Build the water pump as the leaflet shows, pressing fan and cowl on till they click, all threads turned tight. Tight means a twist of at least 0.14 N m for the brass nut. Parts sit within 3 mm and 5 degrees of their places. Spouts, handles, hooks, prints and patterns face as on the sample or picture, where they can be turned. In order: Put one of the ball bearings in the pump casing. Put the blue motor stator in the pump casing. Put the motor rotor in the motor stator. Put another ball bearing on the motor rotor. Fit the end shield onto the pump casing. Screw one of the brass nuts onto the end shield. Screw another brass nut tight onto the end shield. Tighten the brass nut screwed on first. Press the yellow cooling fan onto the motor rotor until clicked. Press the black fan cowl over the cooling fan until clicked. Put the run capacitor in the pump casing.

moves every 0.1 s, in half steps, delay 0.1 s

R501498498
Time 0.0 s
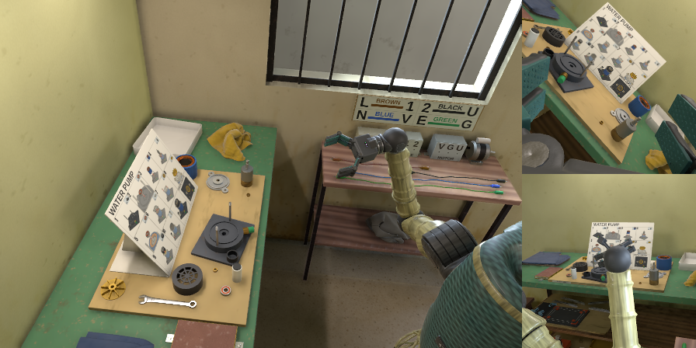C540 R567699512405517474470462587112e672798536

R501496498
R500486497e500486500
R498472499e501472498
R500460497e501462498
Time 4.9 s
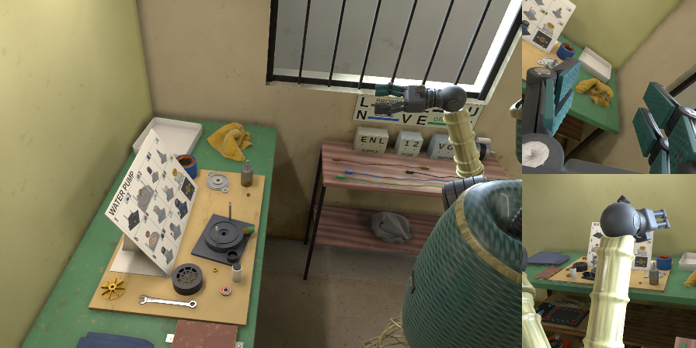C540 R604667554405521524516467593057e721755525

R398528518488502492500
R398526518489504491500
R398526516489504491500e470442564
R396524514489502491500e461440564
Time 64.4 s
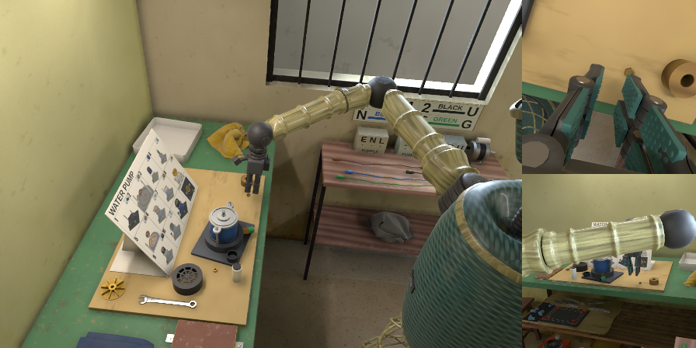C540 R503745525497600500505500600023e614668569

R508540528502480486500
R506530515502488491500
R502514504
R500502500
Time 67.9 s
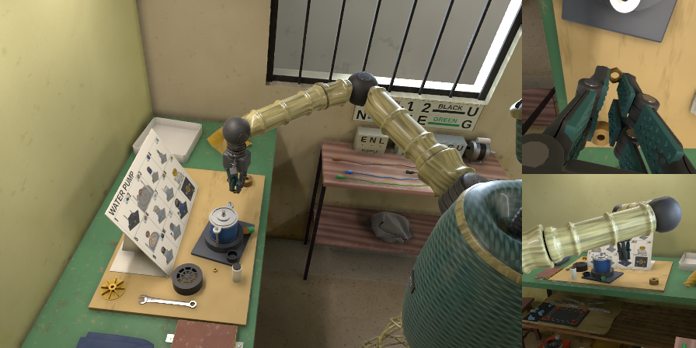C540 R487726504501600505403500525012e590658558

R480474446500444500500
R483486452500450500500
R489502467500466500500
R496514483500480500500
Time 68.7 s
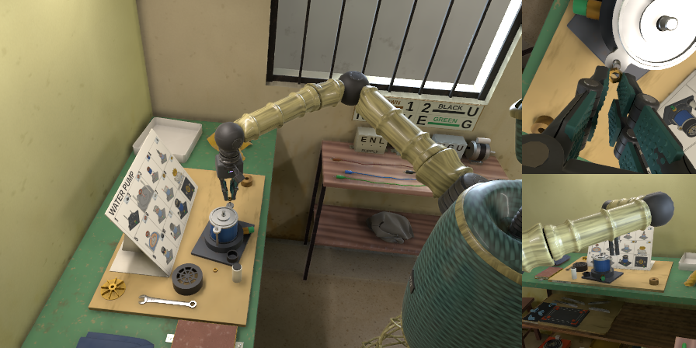C540 R482723492499600505402500480012e583656553

R501504493
R502512488
R502516491e493516499
R501516496500502500500e499512502
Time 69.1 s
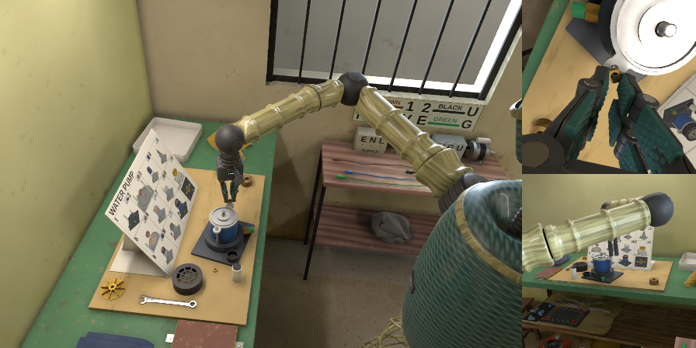C540 R482725491499600506402500480012e582658553

R503512500500518500500e502502501
R507504498498536499500e502500501
R508502499500548500500
R510502498500552500500
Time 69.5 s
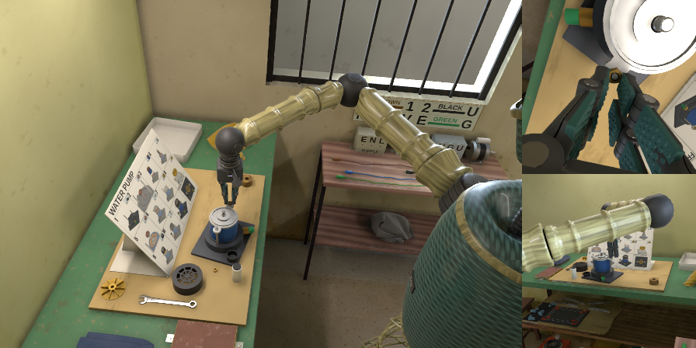C540 R483726491500600506400500503012e583657553

R508502496500548500500
R507502498500540500500
R504502498498524499500
hold
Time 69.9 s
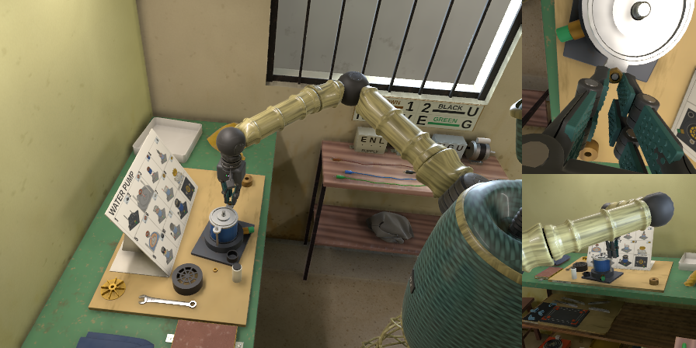C540 R485726491502600505405500531012e583656553

hold
R499506507500498500510
R497508513500498500504
R491508498
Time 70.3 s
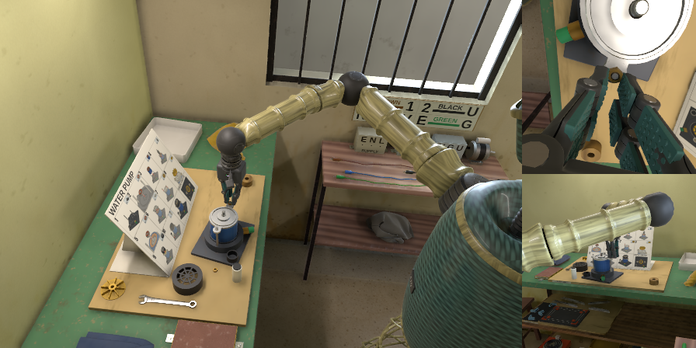C540 R484727492502600505405500530022e584657554

R489502475
R495500472
R504500485
R512500510e518506513
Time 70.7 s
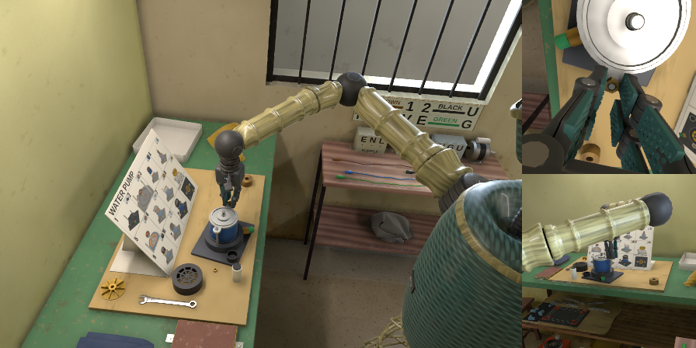C540 R484728488502600505405500530016e581656552

R515498531e524510518
R505498528
R495498509
R487498484
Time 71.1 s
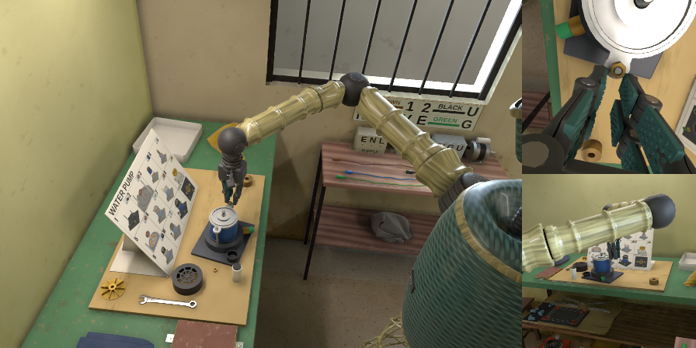C540 R485727493501600505405500530016e584658554

R486500467
R493500471
R505500488
R512498513
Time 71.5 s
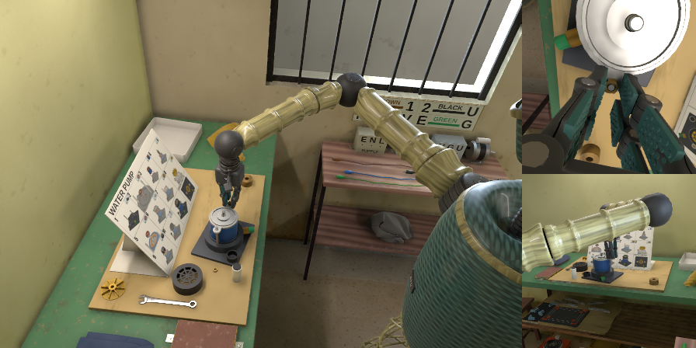C540 R484728488502600505405500530016e581657552

R515498531
R506498526
R495500509
R484500484
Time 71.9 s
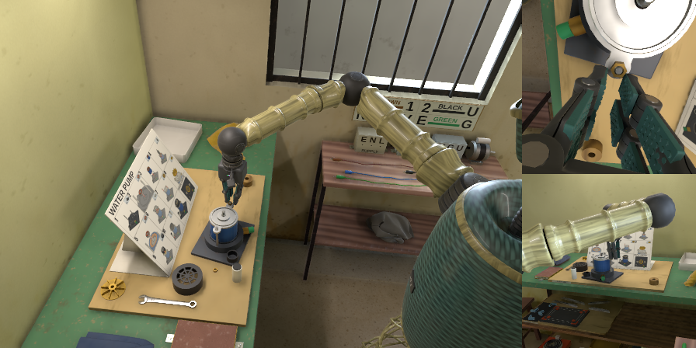C540 R485727493502600505405500530016e584657554

R486500467
R493500471
R503498487
R515498513
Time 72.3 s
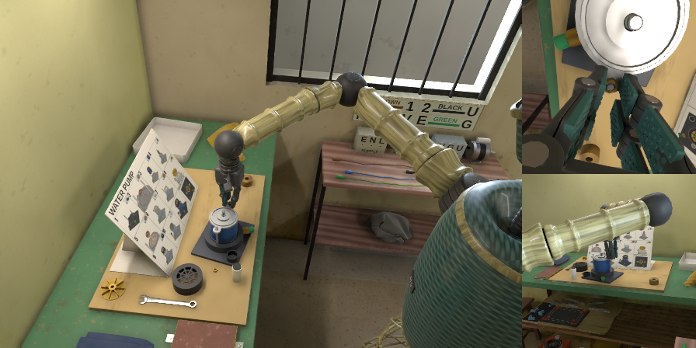C540 R484728488502600505405500530016e581656552

R515498531e524510518
R506500526
R495500509
R484498484
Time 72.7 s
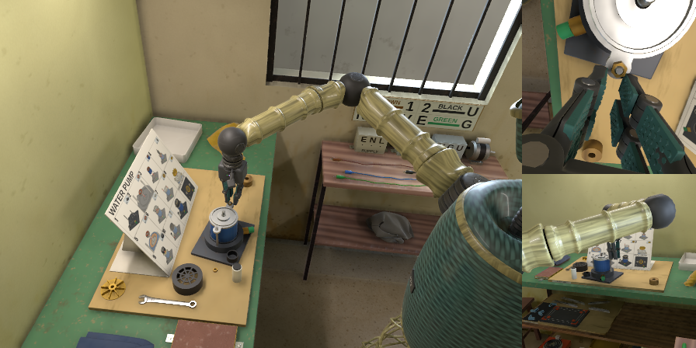C540 R485728493501600505405500530016e584658554

R484498466
R493498471
R505500488
R512500513
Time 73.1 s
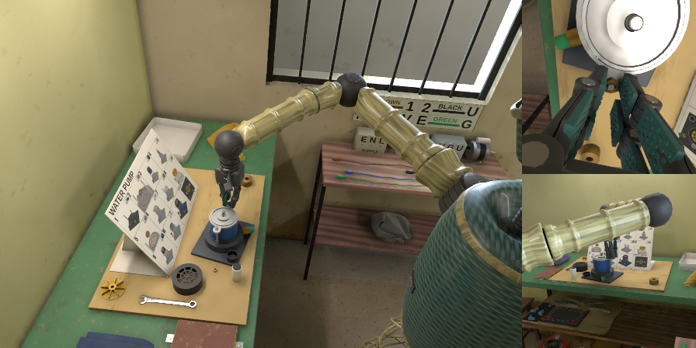C540 R484728488502600505405500530016e581657552

R514498530
R506498526
R495500509
R484500484
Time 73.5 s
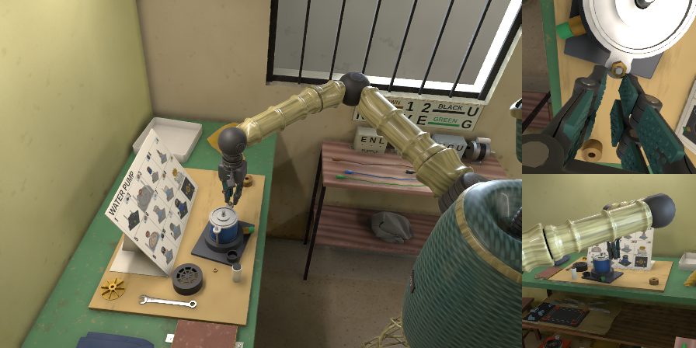C540 R485727493501600505405500530016e584657554

R486500467
R493498471
R503498487
R514500512
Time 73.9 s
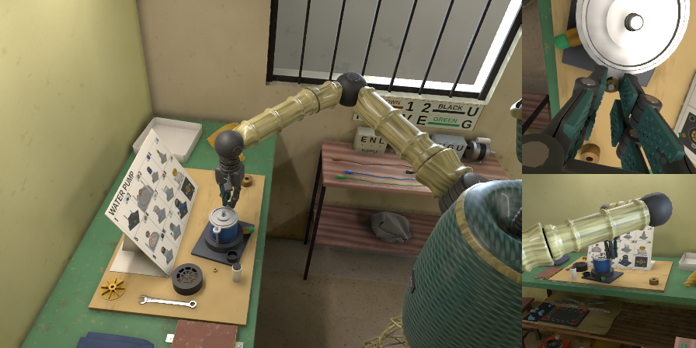C540 R484728488502600505405500530016e581656552

R515500531
R506500526
R495498509
R484498484e481506489
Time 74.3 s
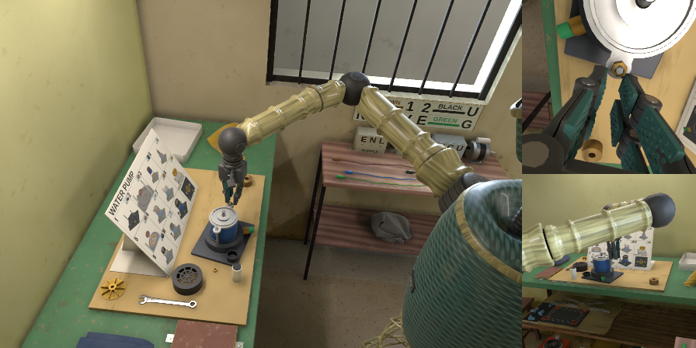C540 R485727493501600505405500530016e584657554

R484500466
R493500471
R503500487
R511500509
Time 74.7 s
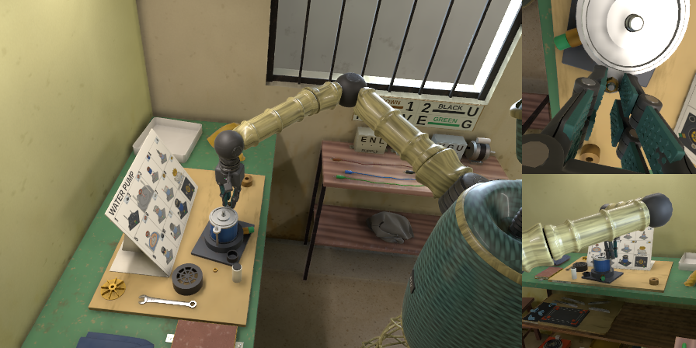C540 R484728488502600505405500530016e581657552

R512498523
R510498519
hold
R503500500
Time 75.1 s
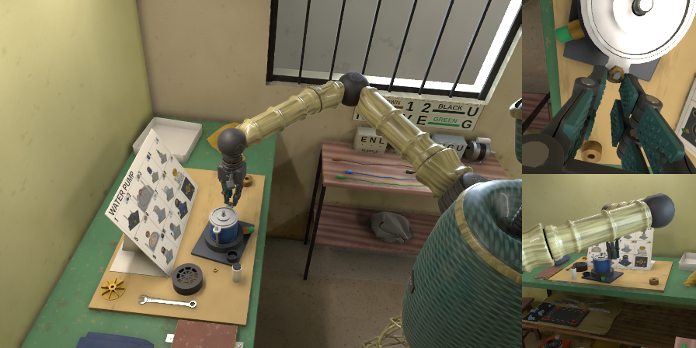C540 R485728491501600505405500531016e584657554

hold
hold
R499500504
R495500506
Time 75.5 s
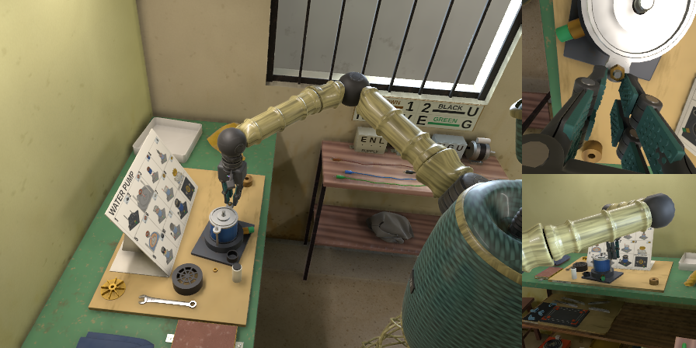C540 R485728492501600505405500531016e584657554

R488500490
R488500471
R493500471
R504498485
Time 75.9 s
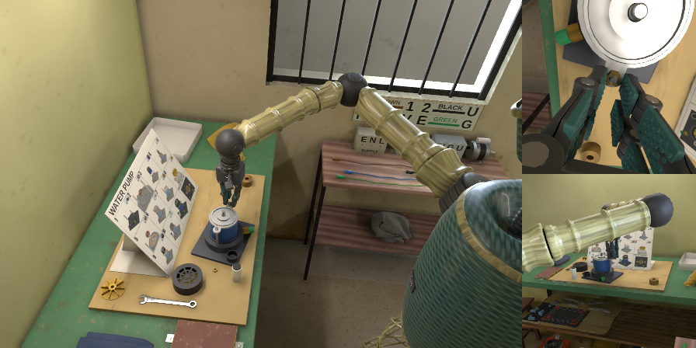C540 R484728489502600505405500530016e581657552

R514498512
R515498531
R506500526
R494500508
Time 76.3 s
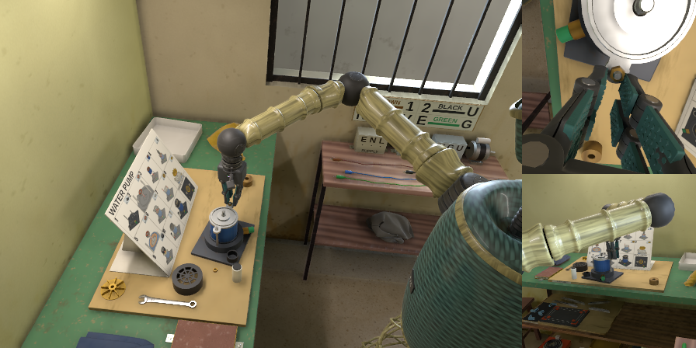C540 R486728492501600505405500530016e584657554

R484500484
R486500467
R493500471
R503498487
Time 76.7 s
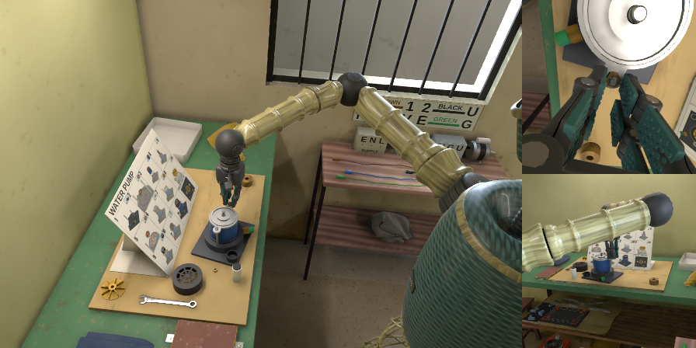C540 R484728488502600505405500530016e581656552

R514498512e520506514
R515498531e524510518
R506500526
R495500509
